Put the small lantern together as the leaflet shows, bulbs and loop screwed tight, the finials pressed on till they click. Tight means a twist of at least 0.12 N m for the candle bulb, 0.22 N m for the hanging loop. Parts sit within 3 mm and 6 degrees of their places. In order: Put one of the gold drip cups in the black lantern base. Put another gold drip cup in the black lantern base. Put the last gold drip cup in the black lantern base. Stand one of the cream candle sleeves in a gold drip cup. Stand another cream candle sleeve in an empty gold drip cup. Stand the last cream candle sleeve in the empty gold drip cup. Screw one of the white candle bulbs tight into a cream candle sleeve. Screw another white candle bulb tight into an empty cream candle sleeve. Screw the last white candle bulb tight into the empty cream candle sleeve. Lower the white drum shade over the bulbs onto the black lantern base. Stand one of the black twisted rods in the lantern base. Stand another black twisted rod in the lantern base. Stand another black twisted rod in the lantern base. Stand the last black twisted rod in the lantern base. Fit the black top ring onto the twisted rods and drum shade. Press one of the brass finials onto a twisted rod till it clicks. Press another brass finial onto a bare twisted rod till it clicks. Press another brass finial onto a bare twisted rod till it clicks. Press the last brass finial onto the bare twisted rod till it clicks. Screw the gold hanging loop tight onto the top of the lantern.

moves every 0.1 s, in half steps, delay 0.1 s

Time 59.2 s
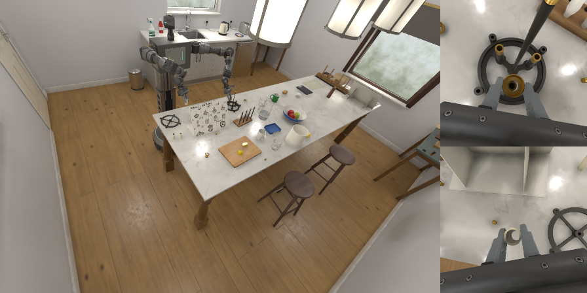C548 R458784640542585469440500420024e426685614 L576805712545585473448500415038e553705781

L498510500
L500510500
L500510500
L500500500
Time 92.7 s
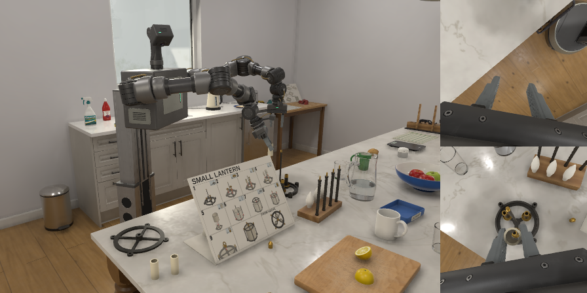C516 R563612651551585491482500402024e497526611 L580602729500600500402500520050e533516766

R500498500
hold
hold
R503528504
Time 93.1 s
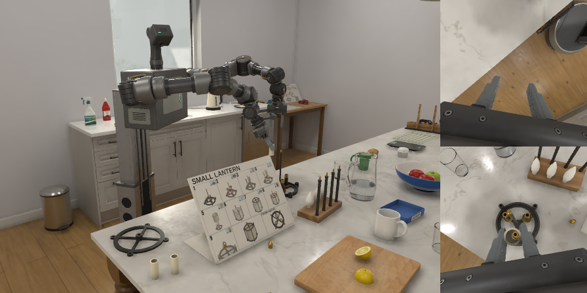C516 R564612651551585491482500402024e497526612 L579601729500600500402500520050e533516765

R505556507
R506584511500498500500
R506592511e504578514
R503586510e500578512
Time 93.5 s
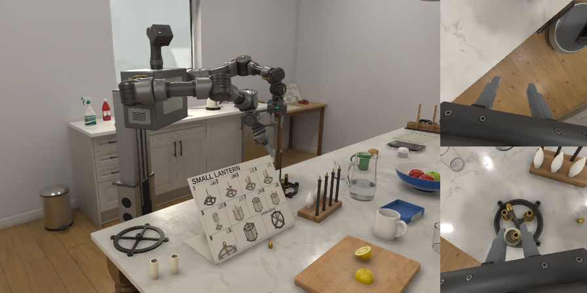C516 R565623653551585491483500401024e498533615 L579601729500600500402500520050e533516766

R503564506500498498500e498562502
R503534504e498536498
Re498516500
hold
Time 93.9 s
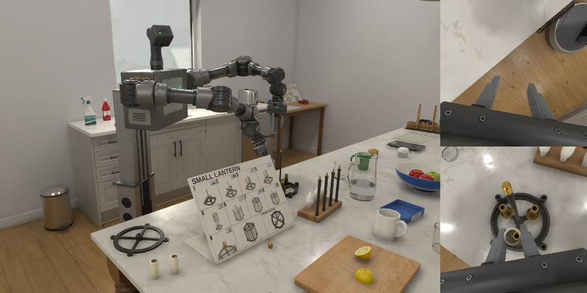C516 R566635654552585491484500401024e498546616 L579602729500600500402500520050e533517766

hold
hold
hold
hold
hold
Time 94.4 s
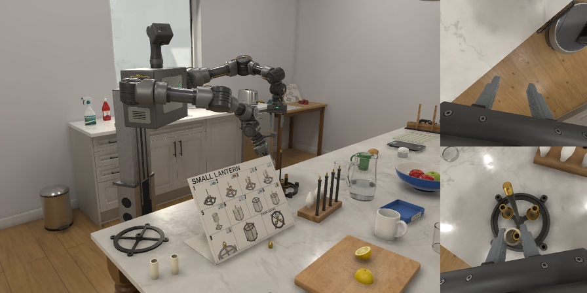C516 R566635654552585491484500401024e498546616 L579601729500600500402500520050e533515766

R500498498
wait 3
R500502500
R498506500
R498510500500500502500
R498510500
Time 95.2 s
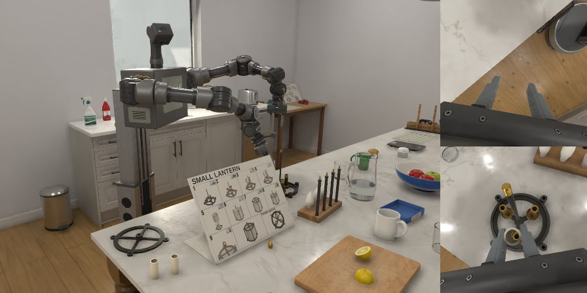C516 R566635654552585491484500401024e498546616 L579601729500600500402500520050e533515766

R498510500
R498510500
R500510500
R500510500
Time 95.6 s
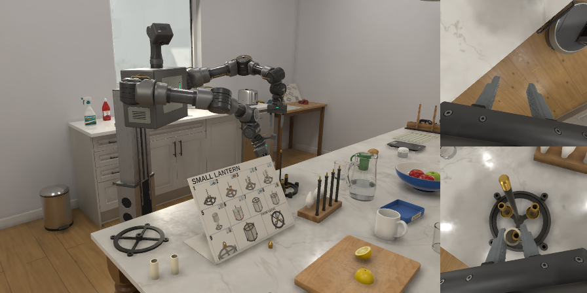C516 R566637654551585491484500401024e497548617 L579601729500600500402500520050e533515766

R498512500e500518498
R498512500e499522494
R500512500e497520494
R502508500
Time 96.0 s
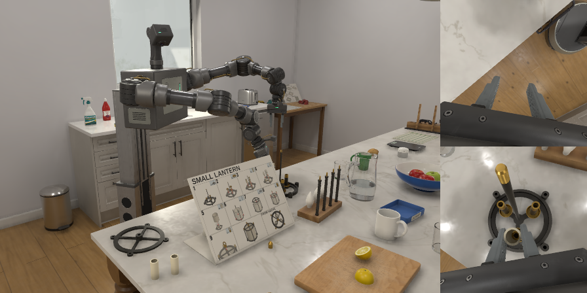C516 R565640654551586491484500401024e497551617 L579602729500600500402500520050e533516766

R500508498
R500506498
hold
hold
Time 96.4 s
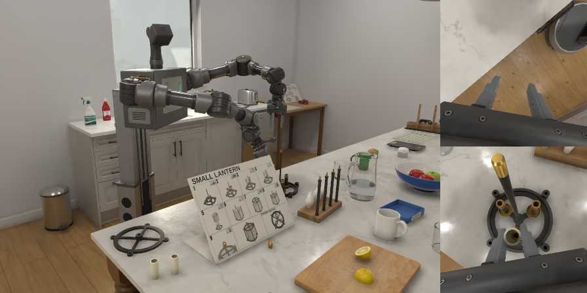C516 R565641654551585491484500401024e497552617 L579601729500600500402500520050e533516765

hold
R500518498
R500536498
R500550498
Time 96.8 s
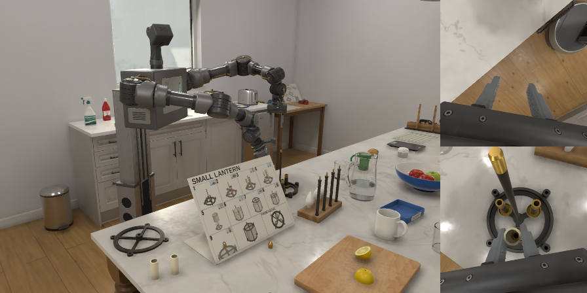C516 R565643654551586492484500401024e497553617 L579601729500600500402500520050e533516766

R502550500500500500500
R502548500e489546508
R500542498e490542503
R500526498e492528497
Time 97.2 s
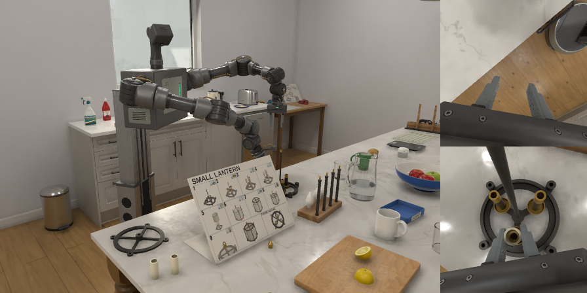C516 R566653654551586491484500401024e495561619 L579601729500600500402500520050e533516766

R502510498500500500511e496510501
R502502498500500500500e500502502
hold
hold
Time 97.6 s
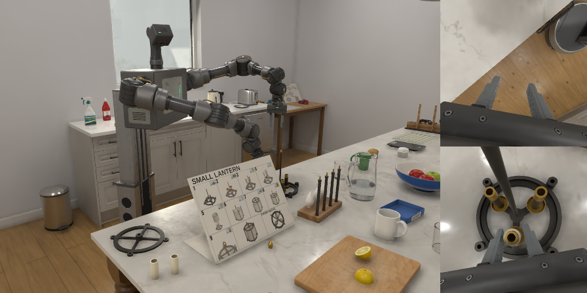C516 R566655654551586491484500401035e494564620 L579601729500600500402500520050e533516766

hold
hold
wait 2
R498500500
hold
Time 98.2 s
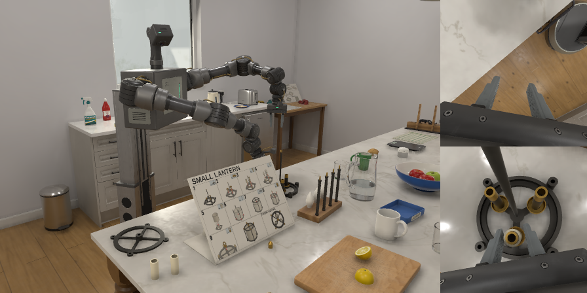C516 R566655654551586491484500401035e494564620 L579601729500600500402500520050e533516765

R498500500
hold
hold
R500470500
R497440496500500500512
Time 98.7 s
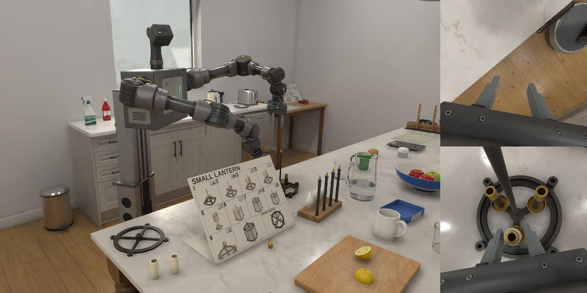C516 R565655654551586492484500401035e494564619 L579601729500600500402500520050e533516766

R489414479
R474412459500498500500
R459420433500496500500
R448434416502494500500
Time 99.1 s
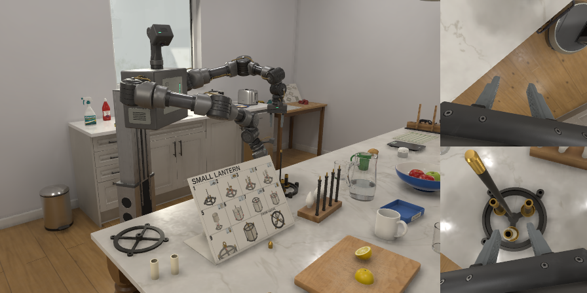C516 R562639649552585492485500401047e497554610 L580602729500600500402500520050e533516766

R443444409500494502500
R443446409500494502500
R443446409500494502500e466448394
R443446409500494500500e459448392
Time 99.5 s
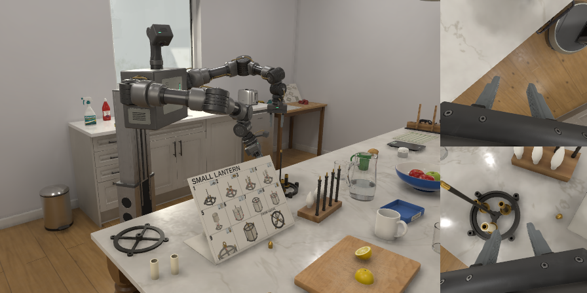C516 R552627632552585494489500401047e494544587 L579601729500600500402500520050e533516765

R444446411500494500500e454452397
R443446409500494502500e446452400
R443446409500494502500
R443448407500494502500
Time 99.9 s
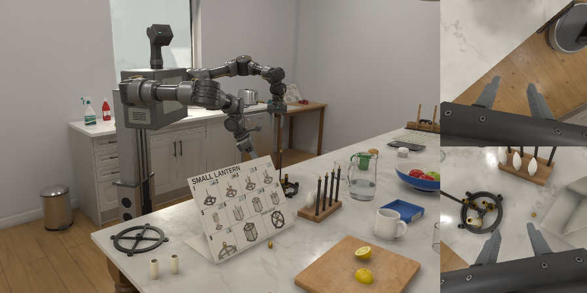C516 R541616614552585497493500400047e485534566 L579601729500600500402500520050e533516766

R443446409
R443446409500494502500
R441446409500494500500
R441446409500494500500
